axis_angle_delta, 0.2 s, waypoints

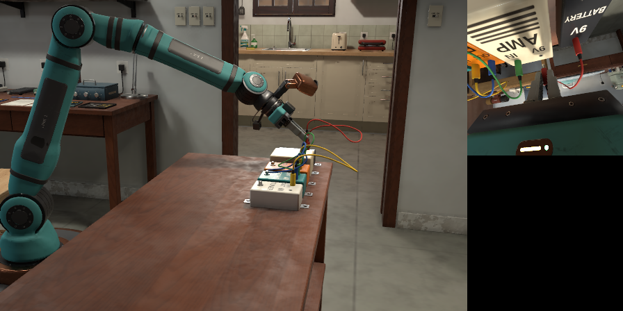R 753 541 110, 71 28 -65, -37 93 0, 10. Camera 1442 -791 452, -56 78 -26, 81 59 0

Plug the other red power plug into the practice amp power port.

position: -0.1 -0.1 -0.6; rotation: -0.44 0.43 -0.79 0.2; gripper: 0.5
